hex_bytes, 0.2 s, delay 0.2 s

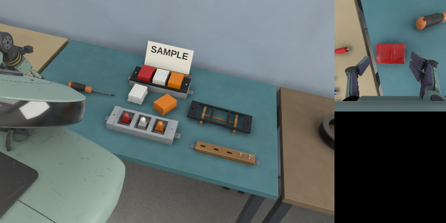R -466 828 954, 16 94 30, 89 -1 -45, 97. Base. Camera 894, 7 70 71, 100 -10 0

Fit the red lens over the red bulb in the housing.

8017FE83B800800800301800800800
